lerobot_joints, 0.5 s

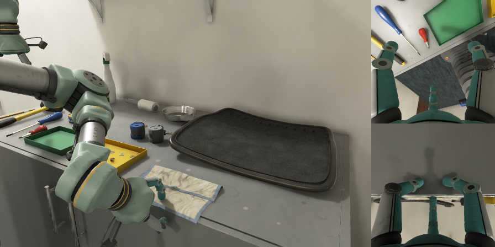R joints 71 0 124 126 102 142 -70, 376 -442 -11, 71 0 -70, 35 87 35, 47, tips 0 -31 147, 27 15 146, -28 16 147. L joints 109 39 -101 109 -109 104 -55, 465 176 216, 0 0 -100, 0 -100 0, 142, tips 0 82 147, 71 -41 147, -71 -41 147. Torso joints 467. Camera -29 -756 383, 82 47 -34, 50 -87 0
{"right_j1.pos": 71.1, "right_j2.pos": 0.1, "right_j3.pos": 123.9, "right_j4.pos": 126.1, "right_j5.pos": 102.4, "right_j6.pos": 141.6, "right_j7.pos": -70.0, "right_grip.pos": 33, "right_thumb_x.pos": 0.0, "right_thumb_y.pos": -31.0, "right_thumb_z.pos": 146.8, "right_index_x.pos": 27.4, "right_index_y.pos": 15.0, "right_index_z.pos": 146.3, "right_middle_x.pos": -27.9, "right_middle_y.pos": 16.1, "right_middle_z.pos": 146.8, "left_j1.pos": 108.8, "left_j2.pos": 38.8, "left_j3.pos": -101.2, "left_j4.pos": 108.6, "left_j5.pos": -108.7, "left_j6.pos": 104.1, "left_j7.pos": -54.8, "left_grip.pos": 100, "left_thumb_x.pos": 0.0, "left_thumb_y.pos": 82.0, "left_thumb_z.pos": 146.6, "left_index_x.pos": 71.1, "left_index_y.pos": -41.0, "left_index_z.pos": 146.5, "left_middle_x.pos": -71.1, "left_middle_y.pos": -41.0, "left_middle_z.pos": 146.5, "t1.pos": 467.4}

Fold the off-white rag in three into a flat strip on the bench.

{"right_j1.pos": 71.6, "right_j2.pos": 0.2, "right_j3.pos": 123.8, "right_j4.pos": 126.8, "right_j5.pos": 101.1, "right_j6.pos": 142.4, "right_j7.pos": -71.1, "right_grip.pos": 23, "right_thumb_x.pos": 0.0, "right_thumb_y.pos": -22.5, "right_thumb_z.pos": 146.0, "right_index_x.pos": 20.6, "right_index_y.pos": 12.4, "right_index_z.pos": 146.1, "right_middle_x.pos": -21.6, "right_middle_y.pos": 12.6, "right_middle_z.pos": 146.4, "left_j1.pos": 108.8, "left_j2.pos": 38.8, "left_j3.pos": -101.2, "left_j4.pos": 108.5, "left_j5.pos": -108.7, "left_j6.pos": 104.1, "left_j7.pos": -54.8, "left_grip.pos": 100, "left_thumb_x.pos": 0.0, "left_thumb_y.pos": 82.0, "left_thumb_z.pos": 146.6, "left_index_x.pos": 71.1, "left_index_y.pos": -41.0, "left_index_z.pos": 146.5, "left_middle_x.pos": -71.1, "left_middle_y.pos": -41.0, "left_middle_z.pos": 146.5, "t1.pos": 467.3}
